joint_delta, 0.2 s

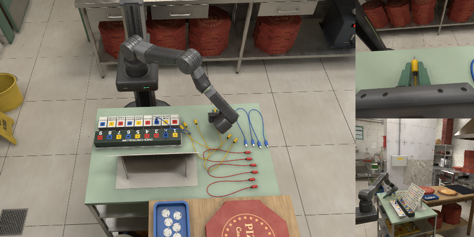R joints -49 77 42 37 102 40, 364 469 15, -82 -4 -57, -4 100 0, 14. Torso joints 537. Base. Camera 1491 225 1536, -58 1 -81, 3 100 -1

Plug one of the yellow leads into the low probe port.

R499480511498498501486 B500500500
